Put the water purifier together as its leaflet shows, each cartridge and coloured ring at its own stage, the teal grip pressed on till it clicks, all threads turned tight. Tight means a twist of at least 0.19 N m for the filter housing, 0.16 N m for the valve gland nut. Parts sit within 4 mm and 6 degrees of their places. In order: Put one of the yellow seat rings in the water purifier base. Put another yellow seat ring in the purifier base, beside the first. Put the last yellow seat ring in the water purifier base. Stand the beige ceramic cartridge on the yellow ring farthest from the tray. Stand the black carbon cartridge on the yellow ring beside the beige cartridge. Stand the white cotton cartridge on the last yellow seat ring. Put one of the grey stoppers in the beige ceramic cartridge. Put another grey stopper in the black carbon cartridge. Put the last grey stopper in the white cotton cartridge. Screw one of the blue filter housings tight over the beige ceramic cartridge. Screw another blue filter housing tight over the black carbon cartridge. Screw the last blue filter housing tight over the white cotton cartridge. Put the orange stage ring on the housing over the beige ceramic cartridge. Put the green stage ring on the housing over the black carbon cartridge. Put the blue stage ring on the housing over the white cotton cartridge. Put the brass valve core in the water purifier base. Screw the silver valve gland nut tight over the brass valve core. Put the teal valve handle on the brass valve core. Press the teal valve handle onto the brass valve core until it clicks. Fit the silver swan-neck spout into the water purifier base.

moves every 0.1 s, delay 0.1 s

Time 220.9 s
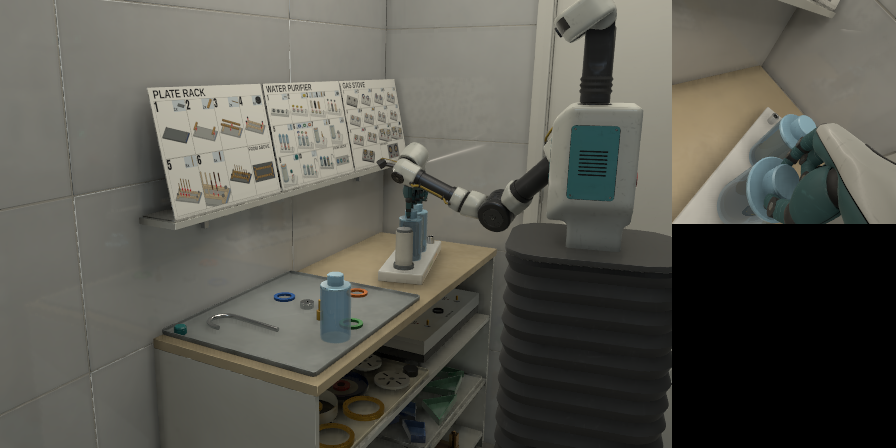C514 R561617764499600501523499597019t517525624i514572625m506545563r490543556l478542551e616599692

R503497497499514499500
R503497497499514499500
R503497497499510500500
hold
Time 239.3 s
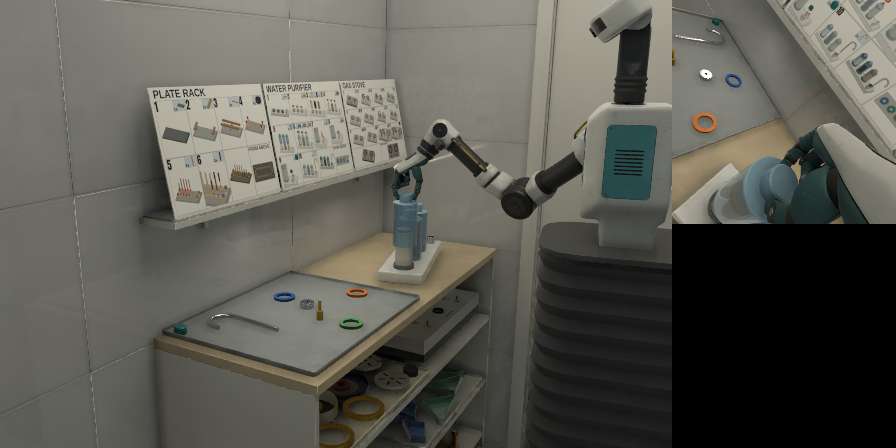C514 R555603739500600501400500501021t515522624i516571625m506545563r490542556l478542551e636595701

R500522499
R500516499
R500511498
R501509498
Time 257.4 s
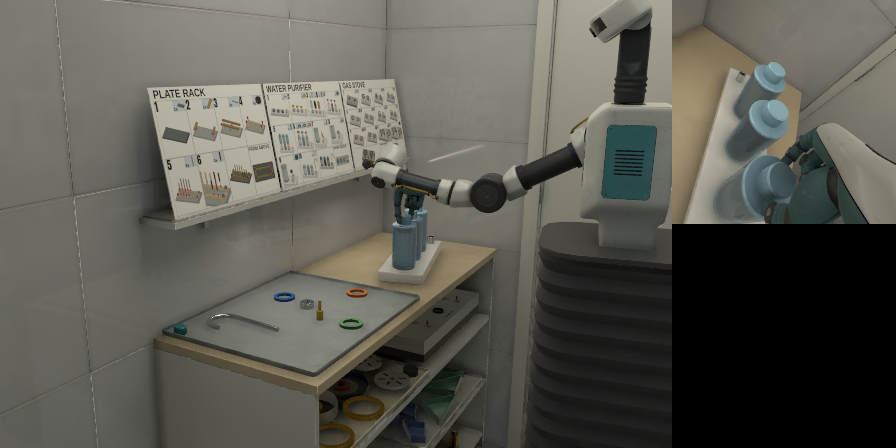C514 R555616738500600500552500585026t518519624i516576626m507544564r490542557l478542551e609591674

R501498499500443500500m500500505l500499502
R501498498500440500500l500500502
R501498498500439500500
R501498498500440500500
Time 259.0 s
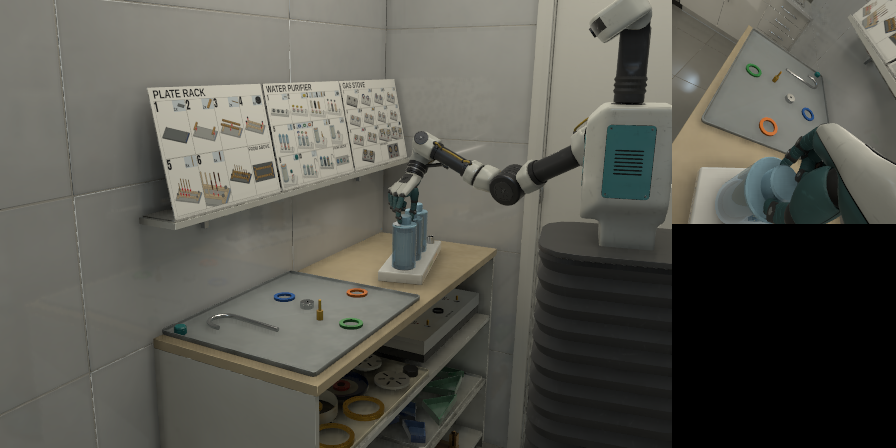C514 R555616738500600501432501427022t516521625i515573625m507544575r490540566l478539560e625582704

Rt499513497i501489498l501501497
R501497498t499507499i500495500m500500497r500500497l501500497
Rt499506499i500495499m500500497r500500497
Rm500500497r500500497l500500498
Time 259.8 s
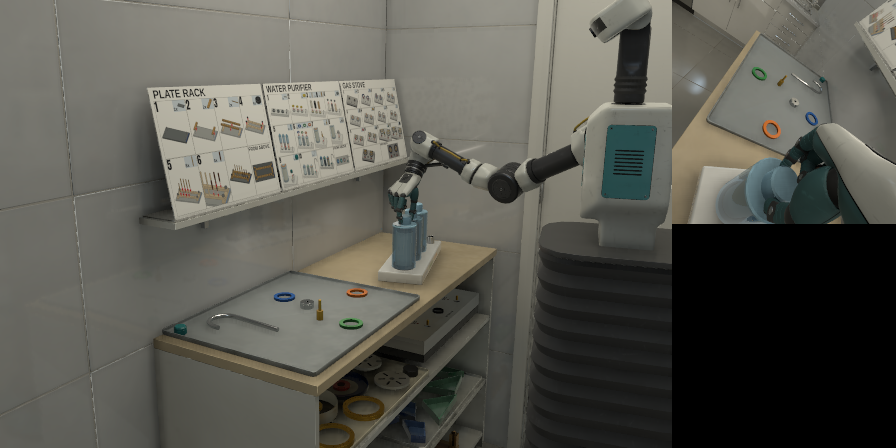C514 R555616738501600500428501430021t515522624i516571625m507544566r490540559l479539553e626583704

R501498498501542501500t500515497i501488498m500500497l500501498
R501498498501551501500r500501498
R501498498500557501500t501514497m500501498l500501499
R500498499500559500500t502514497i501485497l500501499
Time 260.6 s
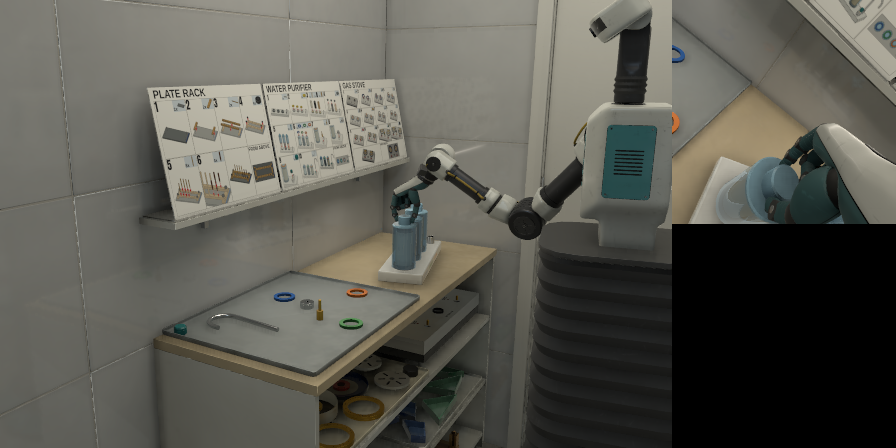C514 R555617738499600500424499565020t516524624i516572626m507545563r490543556l478541551e634606685

R502498499500561499500t501514496i501484496
R502499498501560499500
R503498498501561499500t500515496i501481495
R503498498500560498500t500519495i502478494
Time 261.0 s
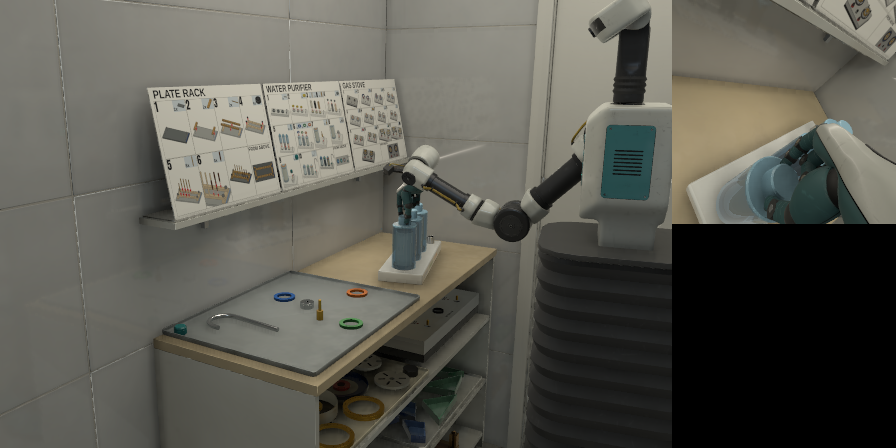C514 R555617738499600501496499600020t517524624i516573625m507545563r490543556l478541551e619601674

R503498498499558498500t500521494i503475493
R503498497500554499500
R504498497500548499500t499521494
R503498497499541499500i502477493
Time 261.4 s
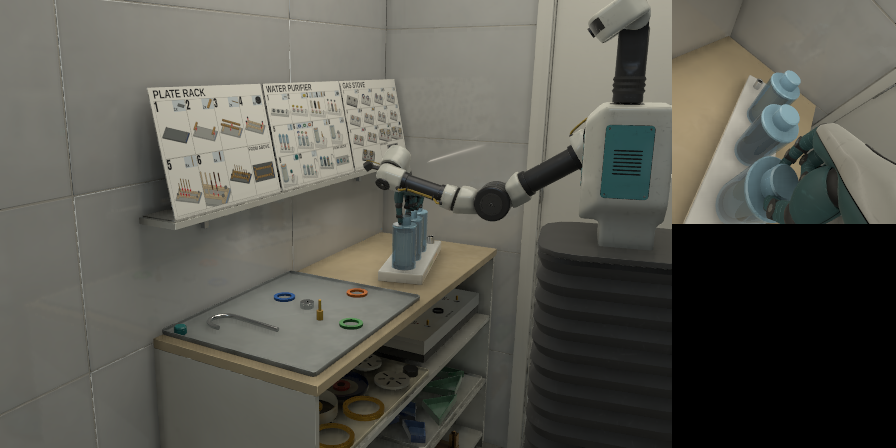C514 R555617739499600502565499576020t517524624i517572625m507545563r490543556l478541551e605585676

R503498497498533499500
R503498496499524499500t499511498i500488498
R504498496499514499500t501500500i501500500
R503498496499500500500t500498500i500502500
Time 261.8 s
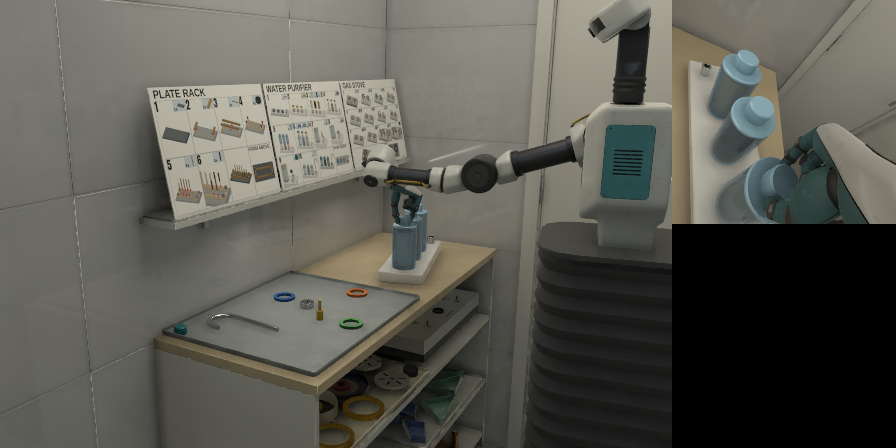C514 R555617739500600502587499550021t517523624i516572626m507545563r490543556l478541551e599569679

R503498496498485500500t500497500i500503500
R503499496499475499500i500502500
R502499497499467499500
R501499498500460500500t500498500m500500501r500499501l500500501
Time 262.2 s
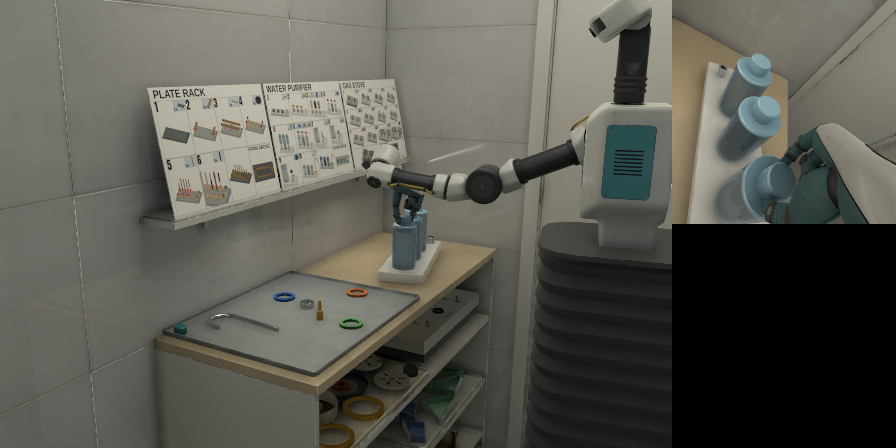C514 R555617738500600500569500573025t517520624i517575626m507545563r490543556l478541551e604583676

R501498499500454500500t499498500i499499500m500499503r500498502l500499502
R501499499500448500500r500499502
R501498499500444499500
R501498498500440500500r500500501
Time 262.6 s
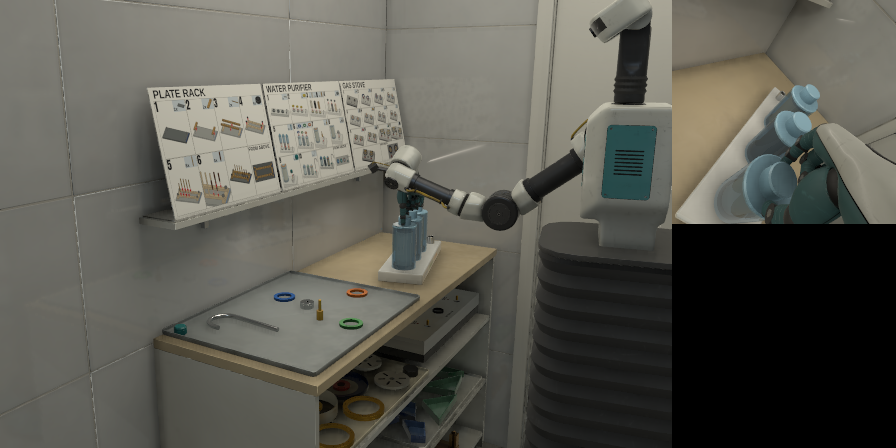C514 R555617738500600500506500600026t517518624i516576626m507544566r490542558l478541553e617599674

R501497498500440500500
R501498498500439500500
R501498498500439500500i501498500
R500498498500439500500i501497499
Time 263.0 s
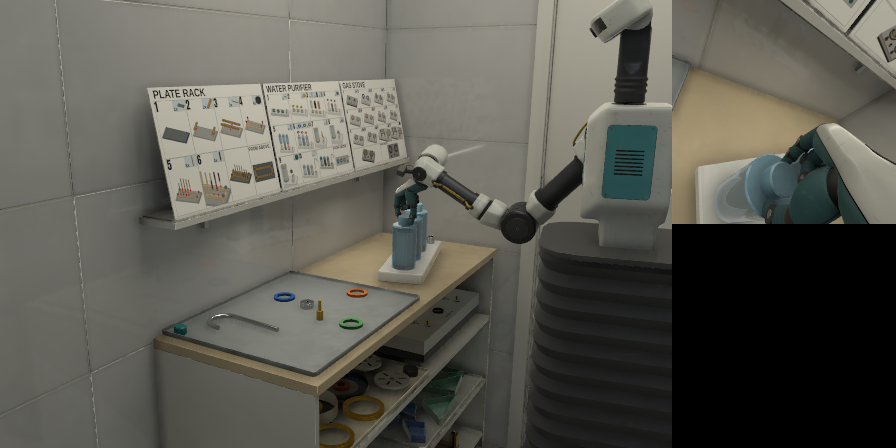C514 R555617738501600501430500572027t517518624i516576626m507544566r490541558l478540553e632606683

R501498498500439500500
R501498498499440500500
R501498499498440500500
R501497500498441500500i500497500
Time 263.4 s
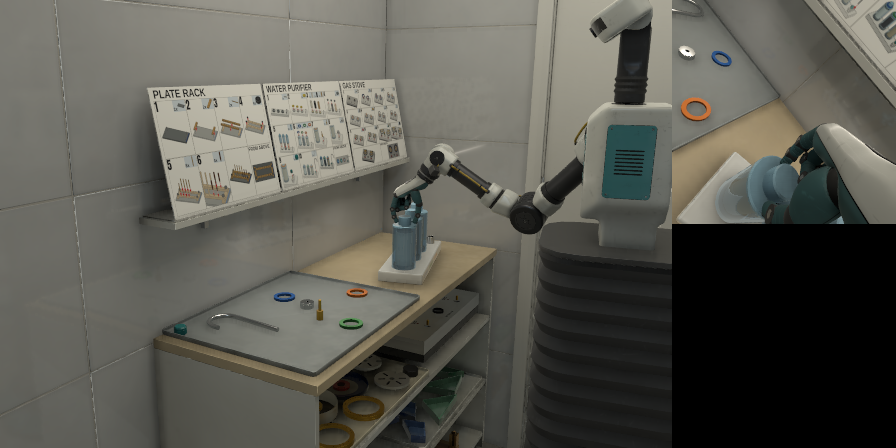C514 R555617738501600502400501497026t516518624i516575625m507544566r490541558l478540553e639599698

R501497500498444500500t498505500i499500500m500500509r500499508l501499507
R501497499499450500500t499503500i499499500
R501497499499458500500t499511498i500491498m500500505r500500505l501499504
R501497498499474500500t501522494i502478495m500500498r500501498l500500498
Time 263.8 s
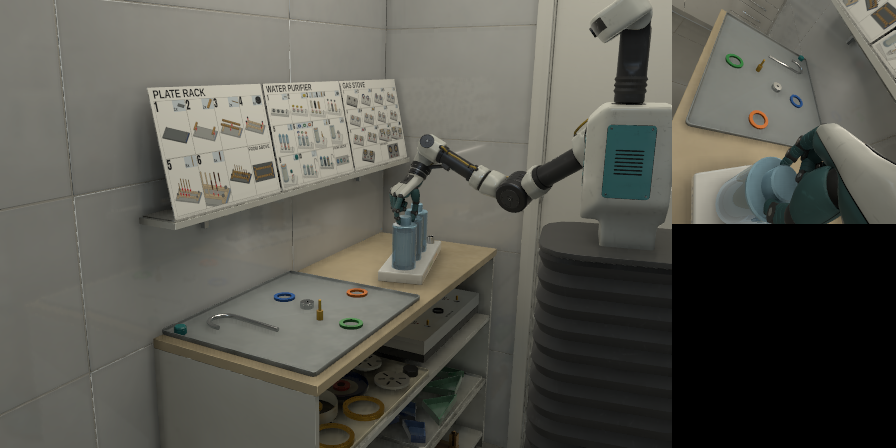C514 R555617738501600501425501434022t516521624i515573625m507544574r490540566l479539559e628585704

R501497498500488500500t502531490i504471491r500500497l501500497
Rm500500497r500500497
Rt502531490i504471491m500500497r500500497l501501498
Rm500500497l501501498
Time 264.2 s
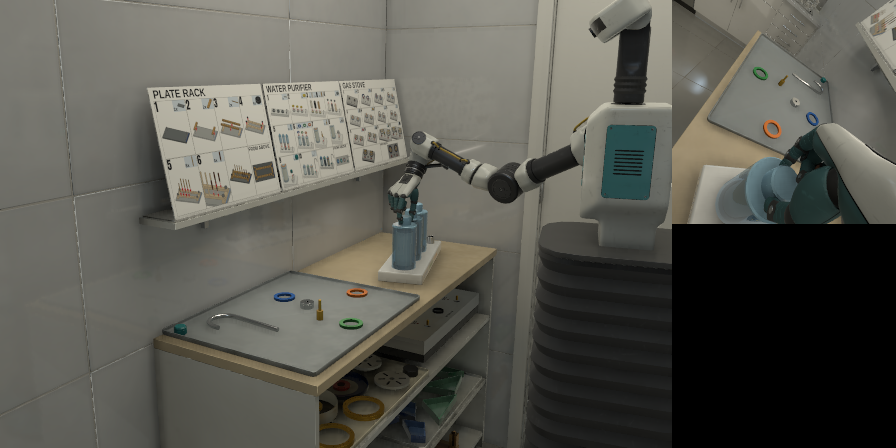C514 R555617739500600501432501426019t516523624i516571625m507544569r490541562l479540556e625582704

R501497498500507500500m500500497r500500497l500500498
R500498498500520500500i504472490m500500497r500501497l500500498
R500498498500535500500
R501498498501547500500m500500497r500501497l500501498
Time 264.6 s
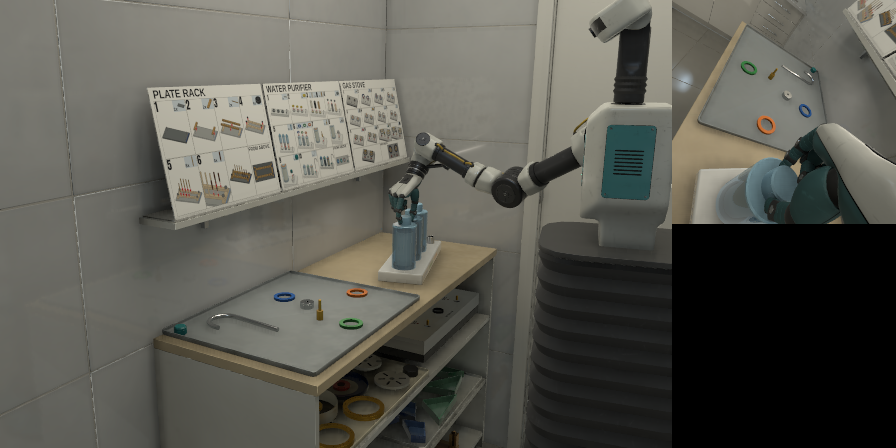C514 R555617738501600500417501445020t515523624i517570625m507544566r490541558l479540553e631589704

R501498498501553501500
R501498498500556501500
R501498499500556501500t506531490m500501499r500501499l500501499
R501498499500557500500
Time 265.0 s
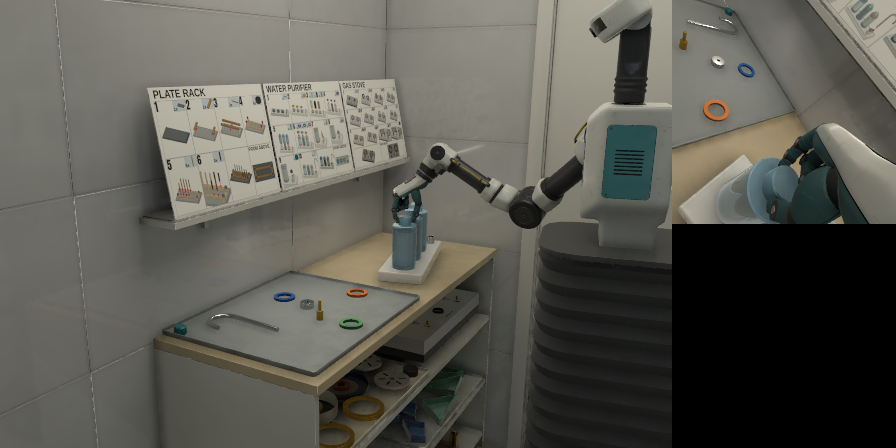C514 R555617738500600500401500516019t513524624i517571625m507544564r490542557l478541552e640602696

R501498499501557499500
R501498499501557499500
R502498499501553499500
R502498498500547499500
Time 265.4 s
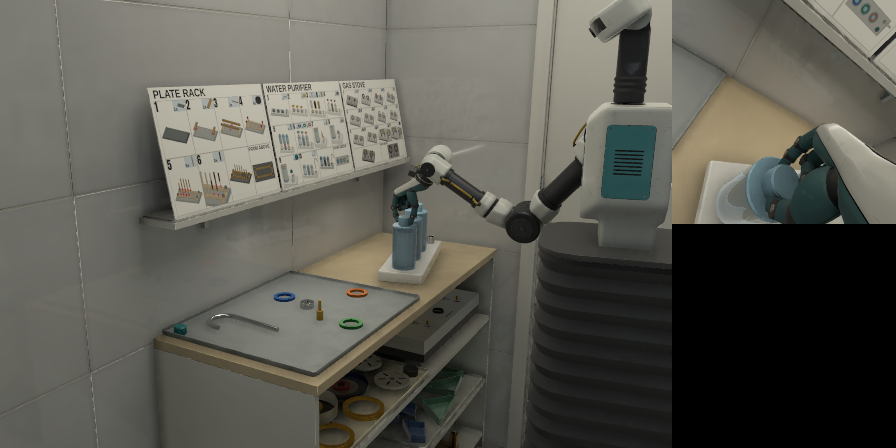C514 R555617738499600500440500580019t515524624i517572625m507545563r490543556l478542551e630606681

R503498498500539499500t505529490
R503498498501533499500
R503498498501530499500
R502498498500529499500
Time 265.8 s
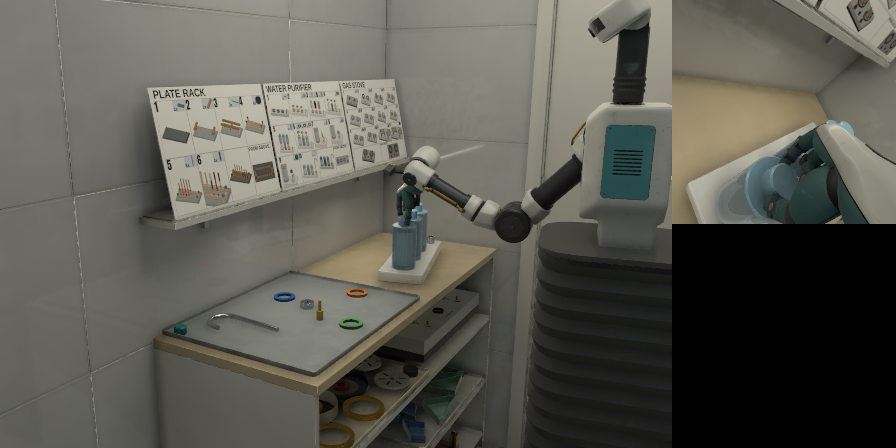C514 R555617738499600501484499599019t518524624i517572625m507545563r490543556l478542551e621603674

R502498498499529499500
R502498498499529499500
R503498498500529498500
R503498497500530498500
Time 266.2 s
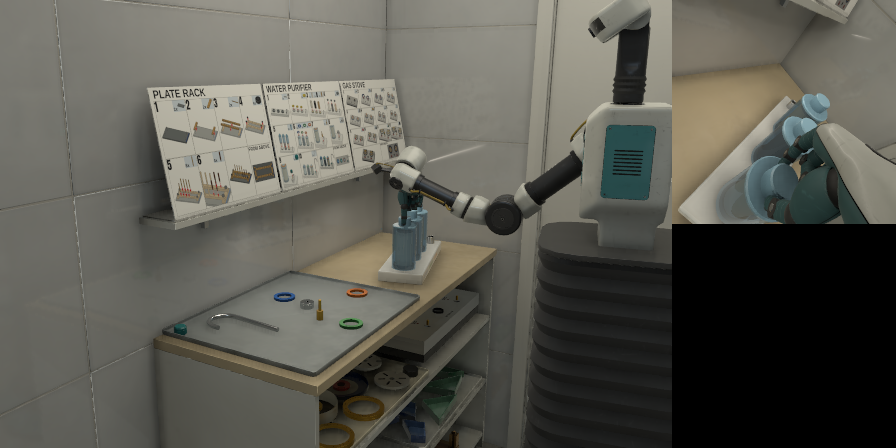C514 R554617739499600501523499597019t515525624i518572625m507545563r490543556l478542551e614597673

R504498497499526499500
R504498497499519499500t508528490i501470489
R502498498500493500500
hold
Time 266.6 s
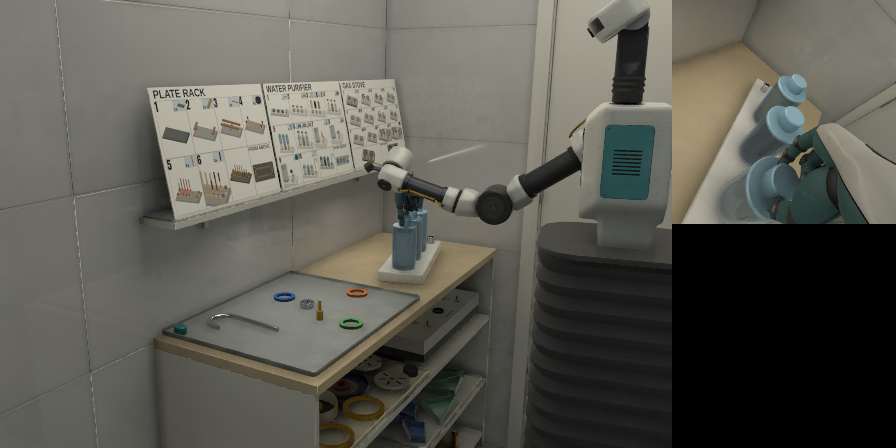C514 R554617739499600501541499591019t513525624i519572625m507545563r490543556l478542551e611592674

Rt510529490
hold
hold
R501497498500506499500
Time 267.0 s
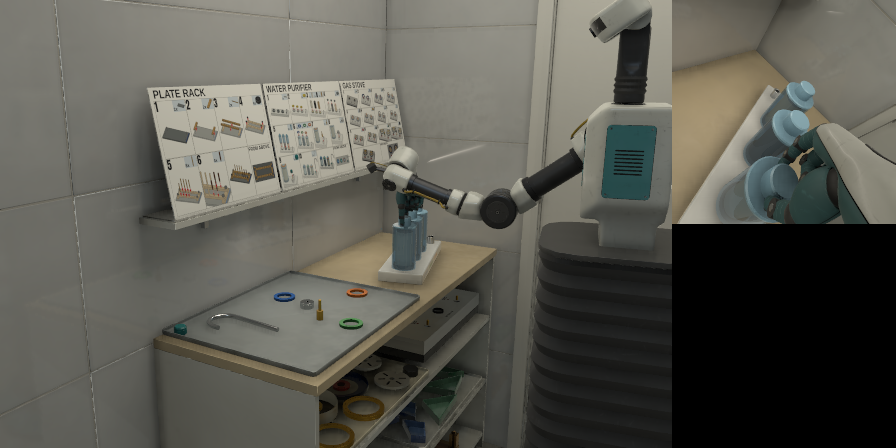C514 R554617739499600502534499594019t517524624i518572625m507545563r490543556l478542551e612594673

R501497498500510499500
R501497498500513500500
R502497498500513500500
R502497498500510500500
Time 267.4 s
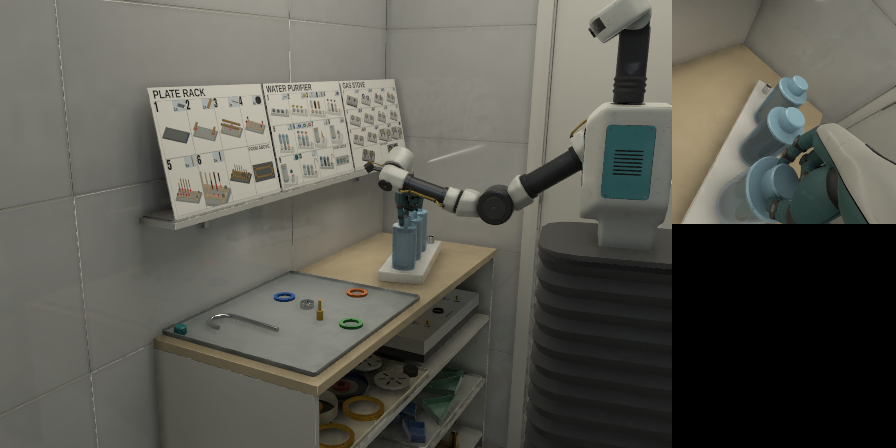C514 R554617739499600502547499588019t514525624i519571625m507545563r490543556l478542551e609591674

Rt511529489
hold
Rt513529489
hold
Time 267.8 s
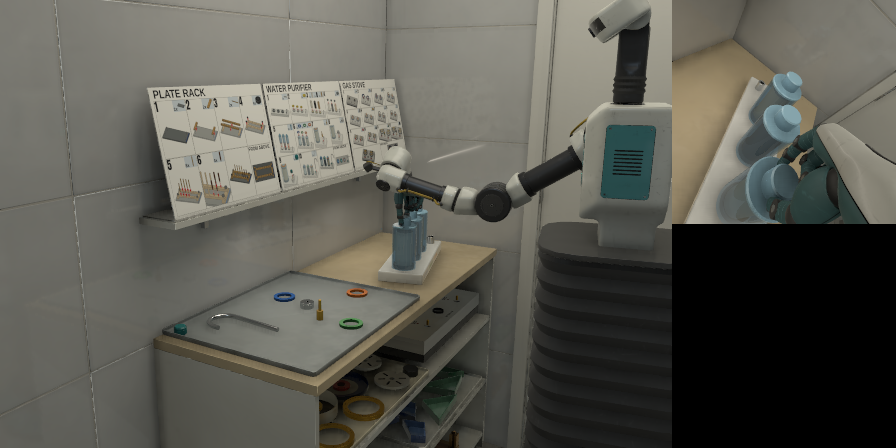C514 R554617739499600502550499587019t514524624i519571625m507545563r490543556l478542551e609590674

Rt507515497i499483496
Rt499500500i500500501
Rt498498500i500502500
Rt499496500i501504500
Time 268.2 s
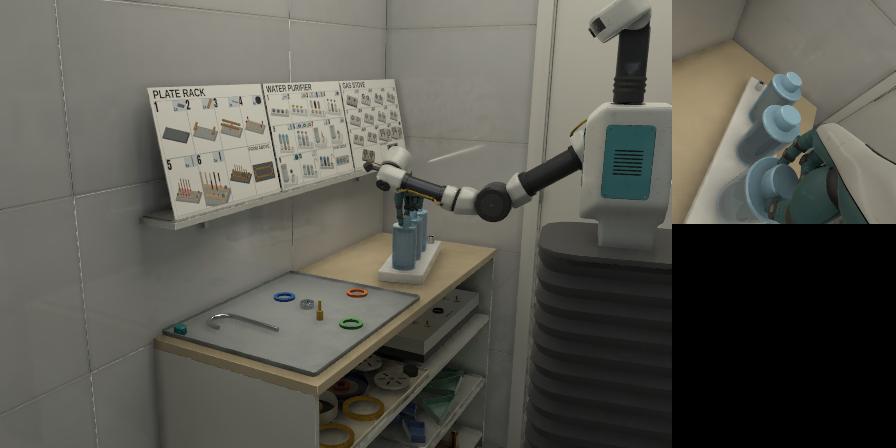C514 R554617739499600502550499586022t514522624i519573626m507545563r490543556l478542551e608590674

Rt499491499i499507499m500499503r500499502l500499501
Rt500491500i498508500m500500506r500499504l500499503
Rt501495500i497504500m500498507l500499503
Ri497499500m499500506r500499507l501498506
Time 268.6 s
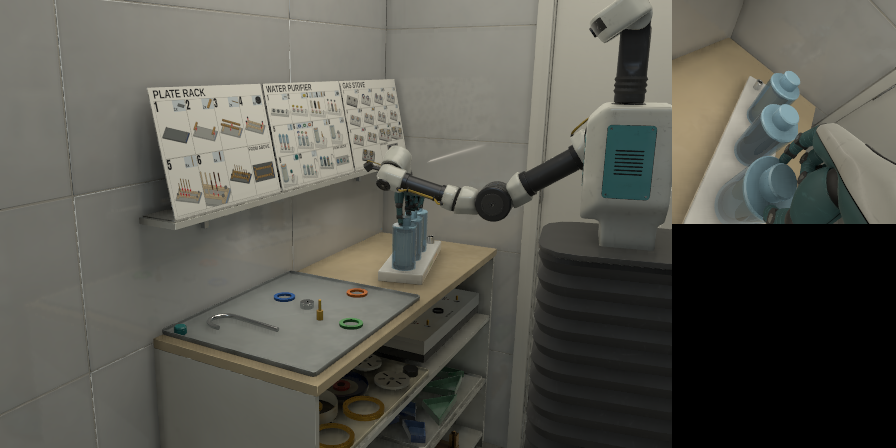C514 R555617739499600502551499586034t514514624i518581626m507544568r490541559l478541553e608589674

R500493498t501501500m499500505r500499505l501499504
R500484498r500499505l500500503
R496478501500497500500t500490500i499510500m500500502l500500502
R489480505500493499500m500500501
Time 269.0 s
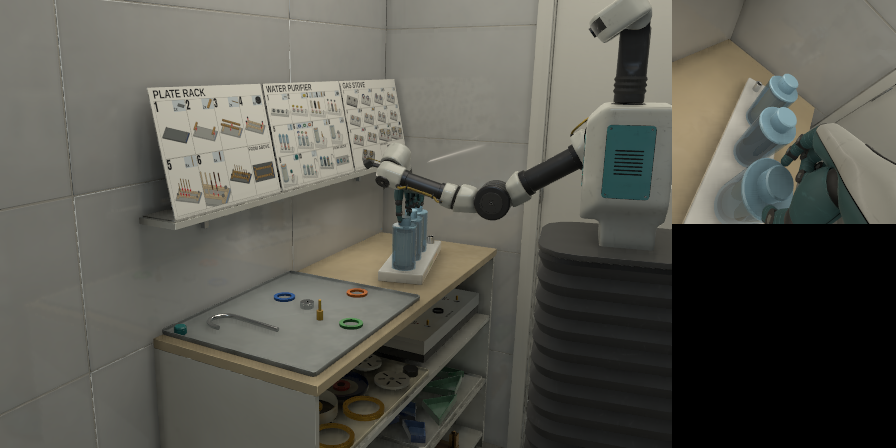C514 R554613739499600502550499587034t515513624i516580626m506544573r490540565l478540558e607588675

R484487508500491499500
R483494510500491499500m500500501l501500501
R487498508500493500500i500501500
hold
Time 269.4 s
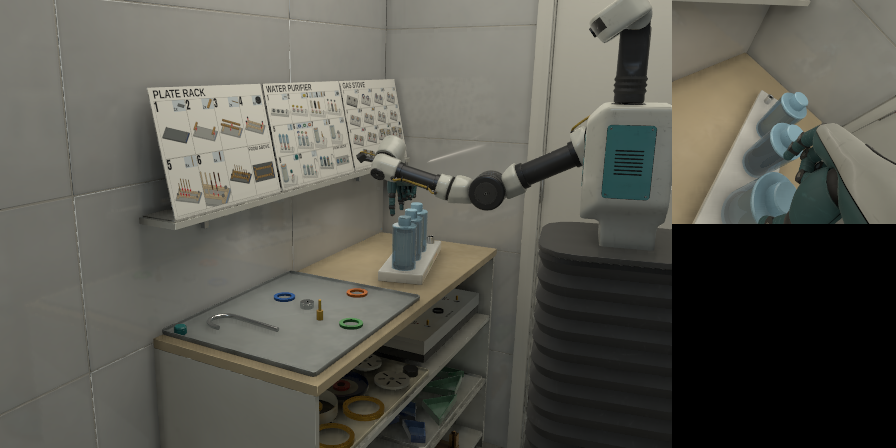C514 R548610743501600501539499592047t515504624i515589626m506544574r490540566l479539559e604581677

R499499499
hold
hold
R501498499500500500500
hold
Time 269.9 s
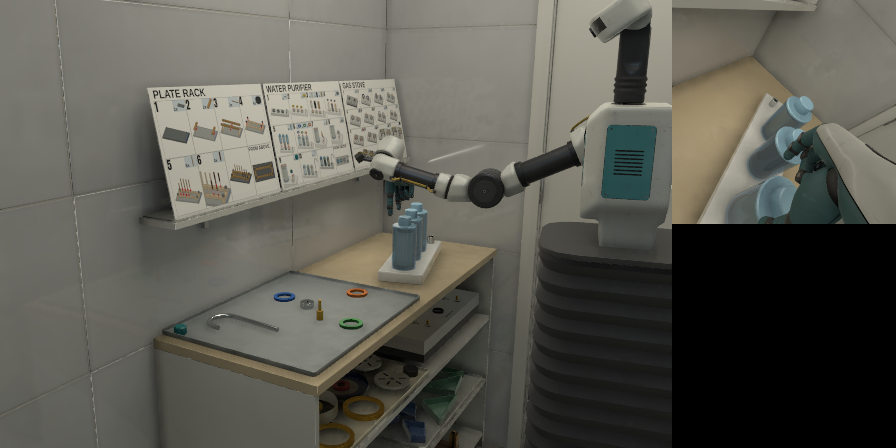C514 R547610743500600501539499592047t515504624i515589626m506544574r490540566l479539559e604581677

B500499504
B498496517
B496492534
B495488549
